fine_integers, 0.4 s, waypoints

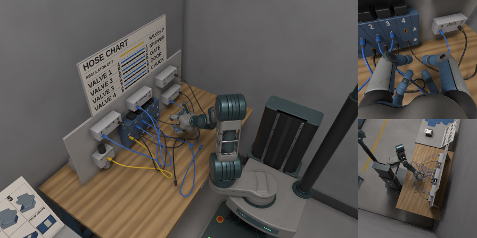R -86 -520 151, -25 -77 -58, -54 61 -58, 38, tips 0 -29 158, 29 0 157, 0 29 157, -28 0 157. Base. Camera 788 41 1146, -62 -39 -69, -54 84 1
-8605,-51959,15070,5625,-23732,10709,3828,0,-2870,15754,2885,0,15749,0,2857,15719,-2837,0,15707,0,0,0

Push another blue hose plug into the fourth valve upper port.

-7733,-45506,12467,1885,-23620,9282,3849,0,-2896,15757,2948,0,15716,0,2849,15724,-2827,0,15711,-8,-1,1
